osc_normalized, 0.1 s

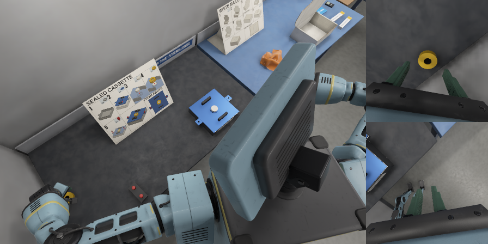R 396 -288 160, 0 0 -100, 2 -100 0, 22. L 157 795 78, 10 17 -98, -85 53 1, 78. Base. Camera -18 282 1089, 41 -9 -91, -18 -98 2

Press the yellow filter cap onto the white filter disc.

[0.000, 0.000, 0.000, 0.000, 0.000, 0.000, 0.60, -0.001, 0.012, -0.019, 0.001, 0.000, 0.007, -0.41, 0.000, 0.000, 0.000]
